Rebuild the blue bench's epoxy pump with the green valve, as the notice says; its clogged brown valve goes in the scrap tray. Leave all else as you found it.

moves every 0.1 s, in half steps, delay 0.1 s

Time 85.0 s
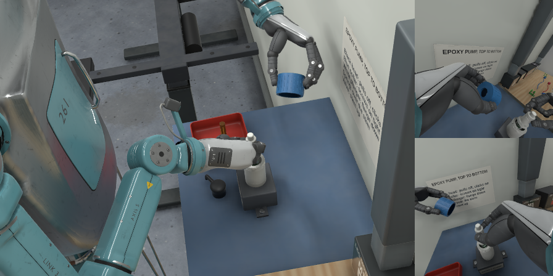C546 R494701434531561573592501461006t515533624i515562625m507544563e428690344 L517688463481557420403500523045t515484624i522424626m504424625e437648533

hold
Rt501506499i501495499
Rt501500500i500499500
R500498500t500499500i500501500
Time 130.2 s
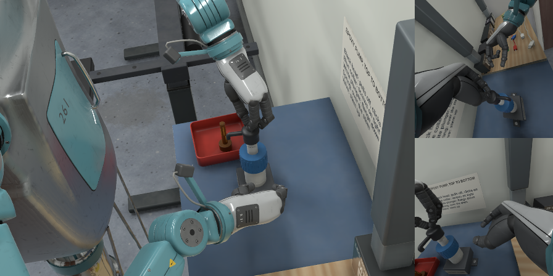C546 R499698405512557581599500486016t516525625i515568625m506544574e431668307 L495686435500600500434500575000t515456622i521447624m504445624e451645520

Lt500504502i500498501m500500501
L500504500t500503501i500499500m500498501
L500508500t500506502i500498501m500498502
L500514500
L500516500
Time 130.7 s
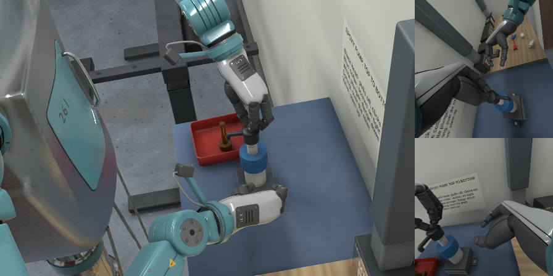C546 R499698405512557581599500486016t516525625i515568625m506544574e431668307 L495688435500600499434500575002t515461624i521444625m504444625e451646520

L500518500
L499524501
L500528503
L499530504i500499500
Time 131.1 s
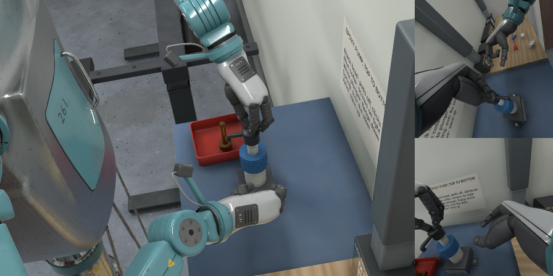C546 R499698405512557581599500486016t516525625i515568625m506544574e431668307 L495688434501600499434501575002t515462624i521445625m504444625e451646520

L499530504
hold
L499524504t500502501
L499512504
L500498503t500503501
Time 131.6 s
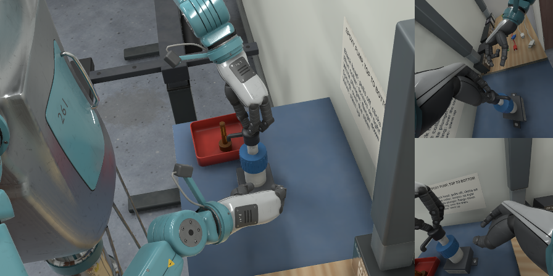C546 R499698405512557581599500486016t516525625i515568625m506544574e431668307 L495688434500600499434501575002t515461624i521444625m504444625e451646520

L499482501m501499500
L499476499
L500482500t500500499
Lt500499499m499500500
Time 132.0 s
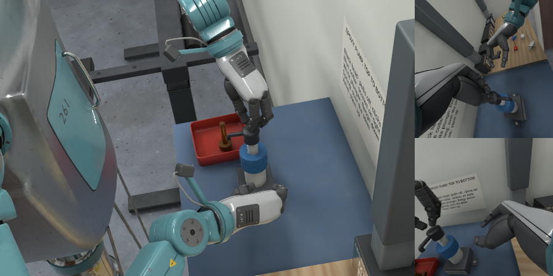C546 R499698405512557581599500486016t516525625i515568625m506544574e431668307 L495685435500600500434500575005t515464625i521444625m505444625e452645520

hold
Lt500499500
hold
hold
R494492492t500495500i500505500 L499486501499498501500t500506500i500494500m500494500
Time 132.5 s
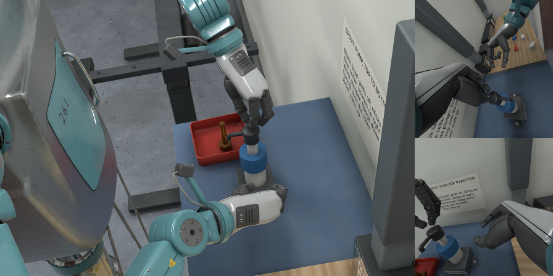C546 R499698405512557581599500486016t516525625i515568625m506544574e431668307 L495684435500600500434500575003t515462624i521444625m504444625e452644520

R487484481t500490500i500511500 L503472505493494505500t500512500i500488500m500488500
R478470467t500485500i500515500 L511464518484488510500t500517500i500484500m500484500
R470462458 L518466532474484514500t500516500i500484500m500485500
R474466463 L523478544470480519500i500490500
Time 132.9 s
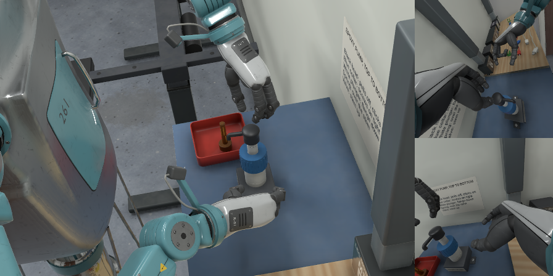C546 R495692398512557581599500485037t515512625i515582626m506544574e428661300 L497678438494599489429504570035t515478624i521428625m504428625e449643524

R482476476 L526490552470480519500
R492488488 L529500555470480519500
L529506555471480517500
L529510555471480517500
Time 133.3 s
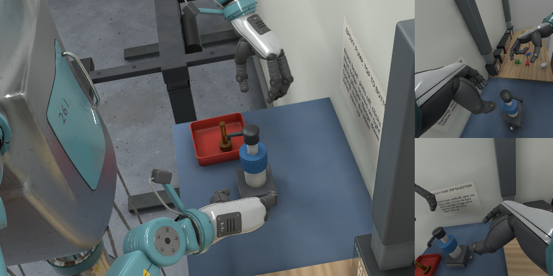C546 R492689395512557581599500486040t515509625i515584625m506544574e426657297 L502677448484593466419507558045t515483624i521423625m504423625e441645531

L527512554471480517500
L527516554470478519500
L527518554470478519500e473512516
L526518552471480517500
